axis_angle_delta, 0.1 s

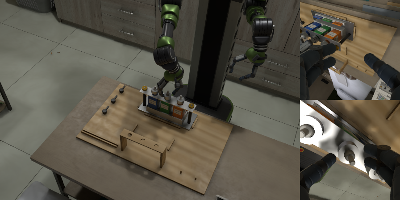R 603 2 180, 12 -13 -98, 66 -73 18, 42, tips 0 -30 145, 12 29 146, -12 29 147. L 438 268 284, 36 -45 -82, 5 88 -47, 43, tips 0 31 145, 12 -29 146, -12 -30 146. Base. Camera 1619 421 1298, -61 -31 -73, -46 89 1

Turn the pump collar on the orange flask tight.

right position: -0.2 -1.4 4.2; rotation: -0.01 0.01 -1.00 4.5; gripper: 4.3; thumb: 0.0 0.0 0.1; index: 0.0 0.1 0.0; middle: 0.0 0.1 0.0
left position: 2.0 -2.4 -0.9; rotation: -0.55 -0.07 0.83 21.6; thumb: 0.0 0.0 0.0; index: 0.0 0.0 0.0; middle: 0.0 0.0 0.0
base: 0.0 0.0 0.0
